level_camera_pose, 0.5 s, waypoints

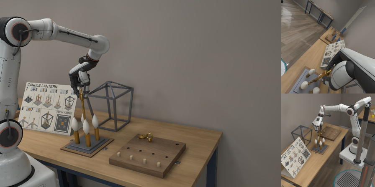R -328 421 1332, -1 100 0, -85 -1 53, 11, tips 22 43 176, 22 87 178, 10 64 99, -14 59 88, -31 58 79. Base. Camera 680, -2 31 95, 100 6 0
R418605583499600500415499553011t500500500i500500500m500500500r500500500l500500500 B500500500

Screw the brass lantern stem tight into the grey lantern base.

R418605583499600500415499553000t484509500i517491500r500500499l501500500
